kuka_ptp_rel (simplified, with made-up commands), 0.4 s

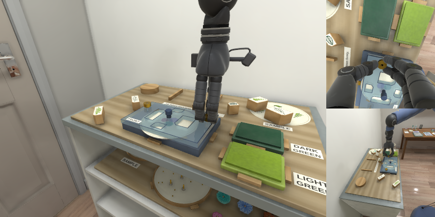R joints 119 58 -126 110 -75 10 -54, 696 -439 72, 0 0 -100, -97 -22 0, 10, tips 0 -17 174, 15 16 176, -15 17 176. Torso joints 611. Camera 321 -587 276, 70 57 -43, 61 -79 -5

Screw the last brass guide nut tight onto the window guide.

PTP_REL {A1 -1.87, A2 0.85, A3 2.76, A4 -0.17, A5 -1.67, A6 -0.71, A7 40.52}
GRIP(0.4)
